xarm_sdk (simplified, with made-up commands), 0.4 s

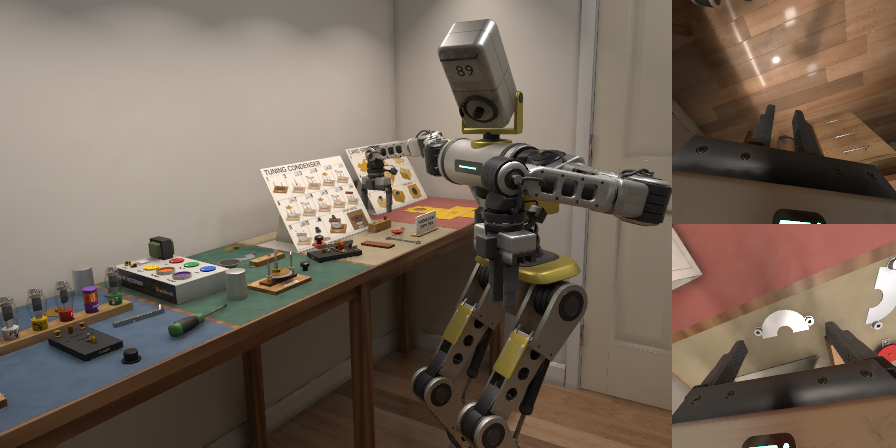R -10 -761 58, 0 1 -100, -36 93 1, 110. L 384 486 147, -1 0 -100, 6 100 0, 26. Base. Camera 1020 1278 501, -38 -90 -21, -92 40 -4
right.set_servo_cartesian([-10.2, -760.7, 58.3, 179.4, 0.0, -158.6])
right.set_gripper_position(847)
left.set_servo_cartesian([384.3, 485.7, 147.0, -179.9, -0.4, 176.6])
left.set_gripper_position(199)
base.move(0.0, 0.0, 0.0)

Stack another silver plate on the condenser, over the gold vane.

right.set_servo_cartesian([-10.6, -761.2, 40.0, 179.6, -0.2, -158.9])
left.set_servo_cartesian([384.3, 486.1, 146.8, -179.9, -0.4, 176.6])
base.move(0.1, 0.0, 0.0)
